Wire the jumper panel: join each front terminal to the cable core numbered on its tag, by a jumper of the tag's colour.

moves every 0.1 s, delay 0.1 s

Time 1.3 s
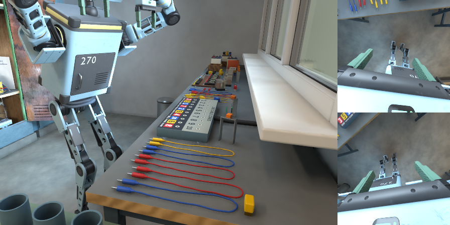C518 R426481507501600498445500417110e382465457 L472490576502600500445501417110e503470638

R501483500e495482504 L500484500e496486501
R501484499e494481504 L501484500e495487502
R502487498500500501500e491481505 L502487499e493487503
R503496498501500502500e495490503 L502496498501500501500e497497500
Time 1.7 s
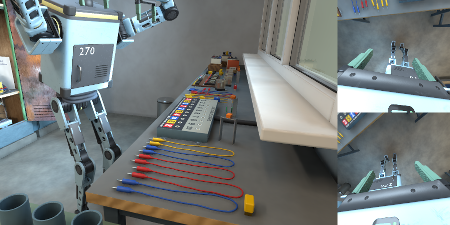C518 R427472507502600498445500416110e380456459 L472482576502600499445501416110e501463638

R503503498 L503502498501500502500
hold
hold
hold
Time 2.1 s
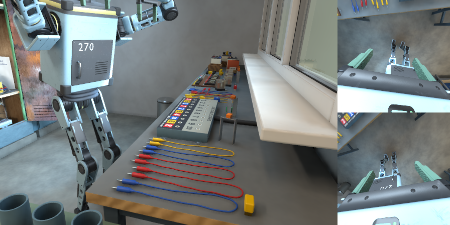C518 R428473506500600500445500417110e379455460 L473483575500600501445500416110e501463638

hold
R500499500 B502499501
B508495505
B517490511
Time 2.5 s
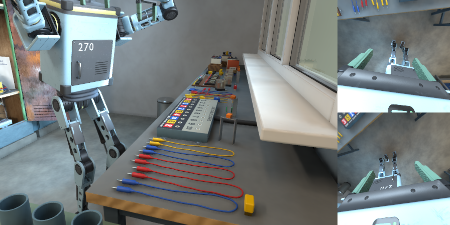C518 R428473506500600499445500416110e379454460 L473483575500600500445500416110e501463638

R501500497 L501500497 B526484517
B535479522
B543474527
B549471531
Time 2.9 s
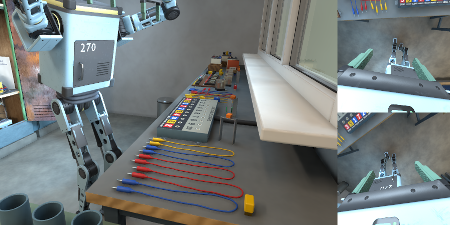C518 R441473494501600499451500413110e395454444 L481483565500600500451500413110e505463630

B553469533
B556468535
B558467537
B558467537
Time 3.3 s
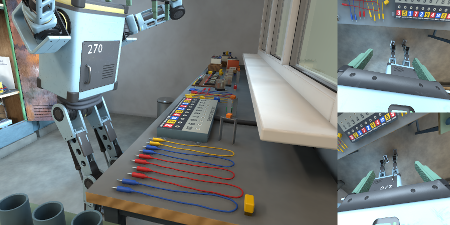C518 R460473478501600499459500409110e415454427 L494483553500600500459500409110e510463621

B556467535
B551470533
B546473530
B540476526
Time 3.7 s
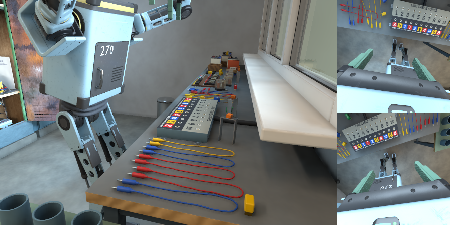C518 R484473462500600500469500405110e445454407 L510483540500600501469501405110e518463610

B533480521
B525485516
B515491510
B506496504
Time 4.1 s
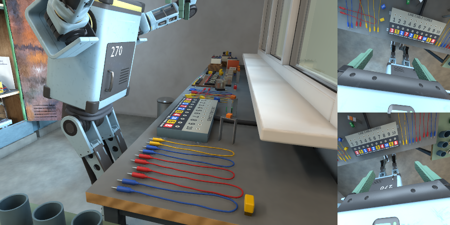C518 R498473454500600500474500403110e465454396 L519483533500600501474501403110e524463603

hold
hold
hold
hold
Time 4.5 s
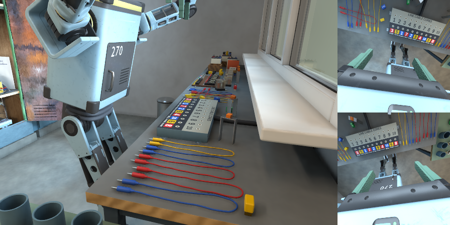C518 R498473455501600499475500403110e467454395 L519482534500600500475500403110e525463602

hold
hold
hold
hold
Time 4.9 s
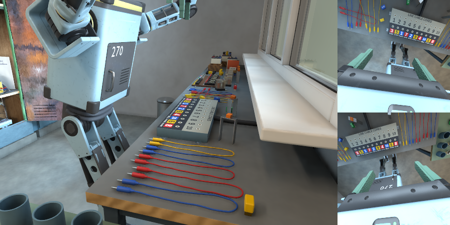C518 R498473454501600499475500403110e467454394 L519483534500600500475500403110e525463602

R500501501
R500502502502501501500
R498503505503503503500
R497504508505504504500
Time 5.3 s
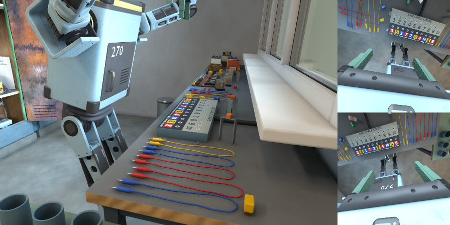C518 R498473455499600501474501404110e467455394 L519483534500600500475500403110e525463602

R496506512506505505500
R495508514508507507500
R494508517509508509500e501506497
R492507520511510511500e501505498
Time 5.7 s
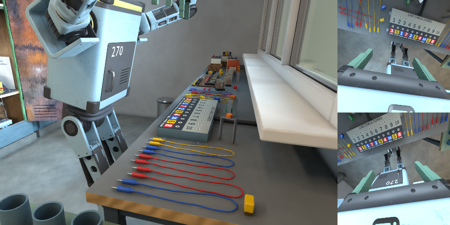C518 R496476460491599512465508407110e468457394 L519483534500600500475500403110e525463602

R490506522512512513500e501505498
R489506524512514515500
R489504526512516518500 L500500500
R489500528513518521500
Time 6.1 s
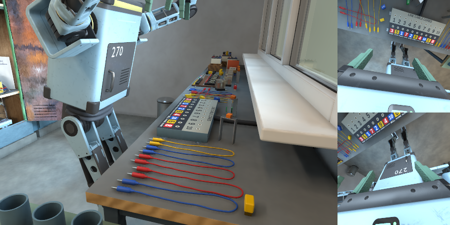C518 R492479470475592531445514417110e469459393 L519483534500600500475500403110e525463602

R490497529513519524500
R491493530513521528500e502511497
R493489530512522531500e502511497
R497485529511523535500e502512497
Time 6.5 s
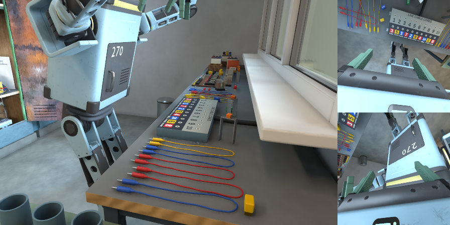C518 R488477483458570557420501440110e470465392 L519483534500600500475500403110e525463602

R502483528510524539500
R509479526508524542500
R516479523507524547500
R524479520507524551500
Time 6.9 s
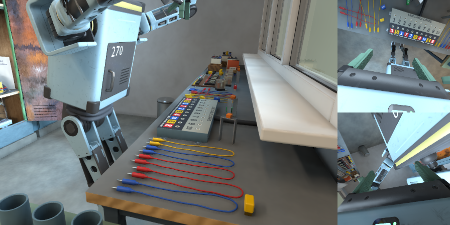C518 R490469495451532581416456467110e472470391 L519483534500600500475500403110e525463602

R532482516506523554500
R540488511505521557500
R548496507505519560500e500515497
R554504503505518563500
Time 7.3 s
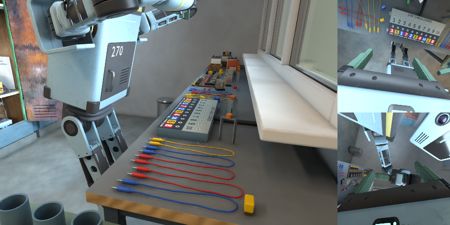C518 R505462501472492596469407483110e472478389 L519483534500600500475500403110e525463602

R557515499505517564500
R558529495506516567500
R556542491507515568500
R551555488508515568500
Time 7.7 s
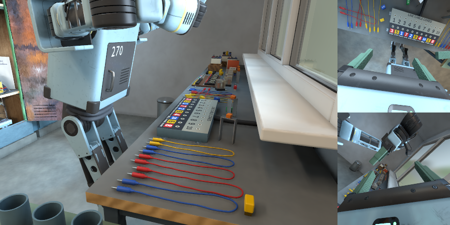C518 R529471501514476596556422472110e472485389 L519483534500600500475500403110e525463602

R544567486508515569500
R534574485507516566500
R524571486503517558500
R514561486498516546500
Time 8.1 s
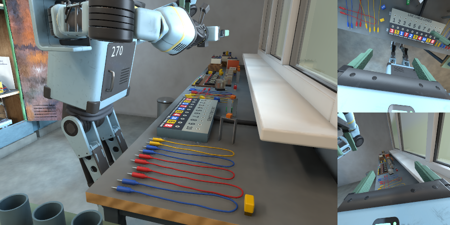C518 R547500495550500587587505450110e472492387 L519483534500600500475500403110e525463602

R508549485493516536500e502493501
R505541482491516530500e503487502
R502537479490517527500e503487502
R499535476490518526500e502488503
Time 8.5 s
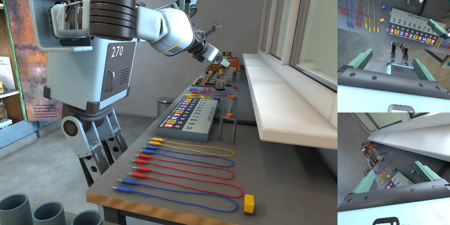C518 R551521488559537571559540430110e472490388 L519483534500600500475500403110e525463602

R495533473490518524500e502488503
R492529471490519522500e501488502
R490528470490519520500e502490502
R489521470490519518500
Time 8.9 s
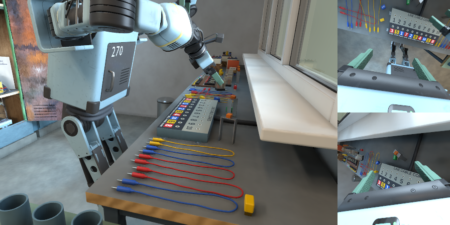C518 R548536475557569544517543411110e473485389 L519483534500600500475500403110e525463602

R487519470489519517500
R486515470490518514500
R485513471490517513500
R484510472490516511500
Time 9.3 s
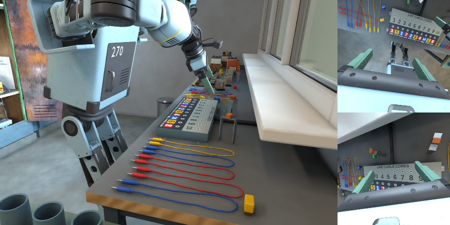C518 R543543463549585521487532406110e473482389 L519483534500600500475500403110e525463602

R485506474491515510500
R486505476492514508500
R487503478492513507500
R487502480492512506500
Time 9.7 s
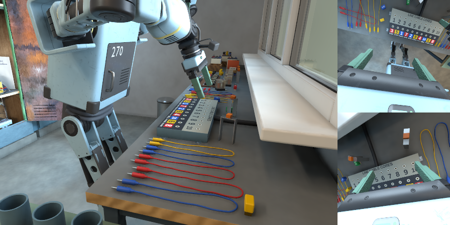C518 R536545452539592500463516409110e473479389 L519483534500600500475500403110e525463602

R489500482493510505500
R490499485494509504500
R492499488495507503500e501493503
R494499491496505502500
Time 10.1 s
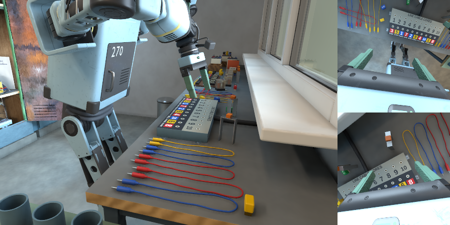C518 R532546445531594486449504414110e473477390 L519483534500600500475500403110e525463602

R496499493497504502500
R497500496498503501500
hold
hold
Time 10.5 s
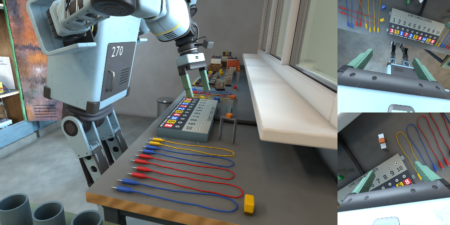C518 R530545442529594481444500417110e473476391 L519483534500600500475500403110e525463602

R506502499500500500460 L502507503499502499460e497500507
R513506497500500500460 L504517506498505498460e493501517
R520513495500500501460 L508530511497510497460e489505528
R525516494500500500460 L511539514495513496500e485510537
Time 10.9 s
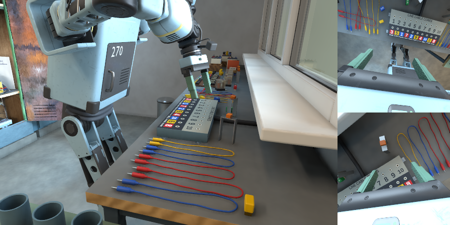C518 R534547441528594481444500417086e474476391 L520488535502600499470499405110e524463606

R523517494500500500462 L513546516495515495500e487521537
R518512495 L513547517495516495460e488530535
R512508497 L513549517495516495460e486533534
R507503498 L513548516494516495469e483534532
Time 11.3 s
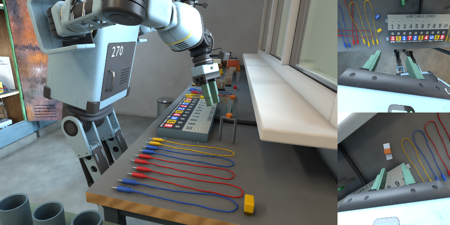C518 R543553439528594481444500417041e478480394 L526508542508599490448495415061e518472621

R503502499 L512548517495516495500e481536530
L512548517495516494500e477532529
L513548517495516494500e473525528
L513548517495516495500
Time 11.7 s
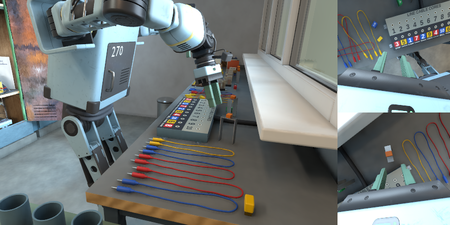C518 R544554438528594481444500417041e479481395 L531529550512597480429494430038e509486634

L513547517494516495500
L513549517494516495500
L514547518495515494500
L515545519495515494500
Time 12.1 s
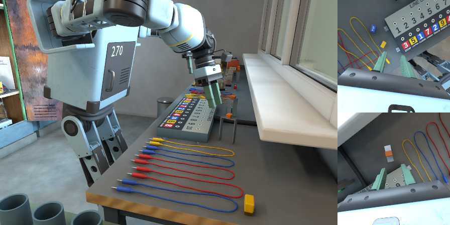C518 R544554439528594481444500417041e479481395 L537550557512594469414495450038e498494644

L515543521495515494500
L515539521495514495500
L512529516497511496500
L508519510498507497500
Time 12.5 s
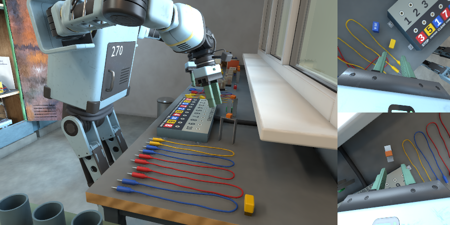C518 R544554439528594481444500417041e479481395 L543568566511591459405498469038e491498648

L504509504499504498500
hold
hold
hold
hold
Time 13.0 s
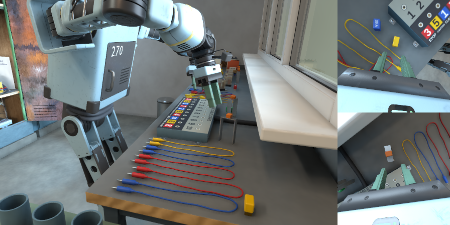C518 R544554439528594481444500417041e479481395 L544571567511590458403500474038e490498648

R507502497501499500496 L502503494500500500496
R515505494 L504506487
R521508491 L505511480
R524511489 L506514478e521507486
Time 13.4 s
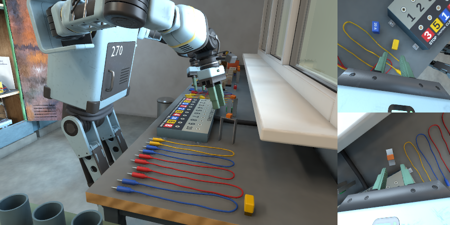C518 R548555437528594482445500417037e479482395 L545573563511590458403500474034e493500646

R518515491 L505517482
R511517494 L504516488
R506514496500500500497 L502514493
R503511498500500500497 L501511496
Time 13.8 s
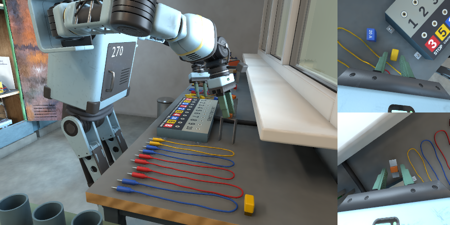C518 R555562433528594482445500417037e482487397 L547580556511590458403500474034e500503641

R501507499 L500506497
hold
hold
R500499500500500500496 L500500500500500500496
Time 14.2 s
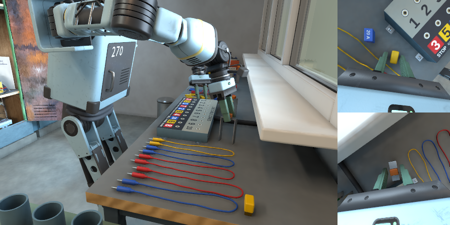C518 R556564433528594482445500417034e483489398 L547582555511590458403500474034e502505640

hold
R501500500500501500496 L500500500500500500496
hold
R500500501500500500496 L500500500500500500496
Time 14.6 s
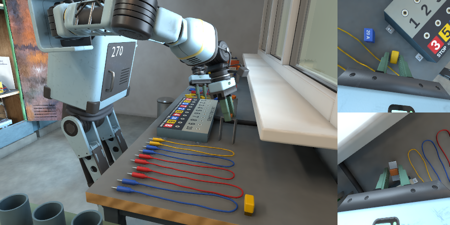C518 R556564433528594481444500417026e483489398 L547582555511590458403500474026e502505640

hold
R500500500500500500496 L500500500500500500496
hold
R500500500500500500496 L500500500500500500496
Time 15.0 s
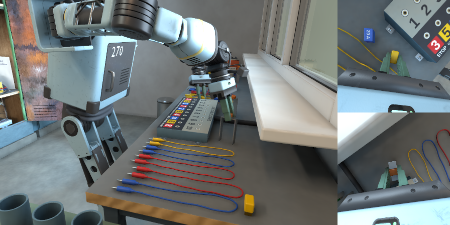C518 R556564433528594481444500417020e483489398 L547582555511590458403500474018e502505640

hold
L500500500500500500496
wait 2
R500496500 L500495500
R500489500e499491500 L500488500
R500476500e497484499 L500476500
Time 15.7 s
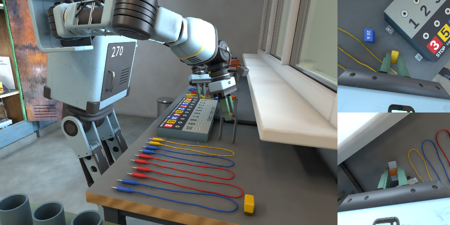C518 R556563433528594481444500417020e483488398 L547581555511590458403500474017e501504640

R500466500e496481498 L500465500
R500459500 L499457500
R500455500 L499453500
R500453499 L500452499
